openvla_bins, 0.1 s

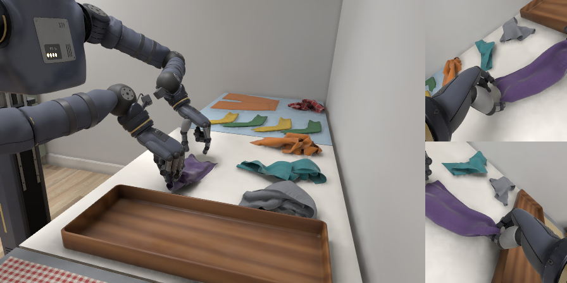R -105 90 773, -1 92 39, 98 9 -19, 0, tips 16 41 123, 16 56 125, 7 45 63, -10 43 56, -22 42 51. L -52 23 970, -5 98 20, -96 -11 26, 27, tips 15 -18 124, 15 -76 125, 6 -43 74, -10 -40 66, -21 -39 59. Base. Camera 401, 4 -94 -34

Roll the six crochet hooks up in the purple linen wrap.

128 128 128 128 128 128 0 128 128 128 128 128 128 128 128 128 128 128 128 128 128 128 129 128 128 128 128 128 87 128 126 128 128 129 128 128 128 128 128 128 128 128 128 128 128 128 128
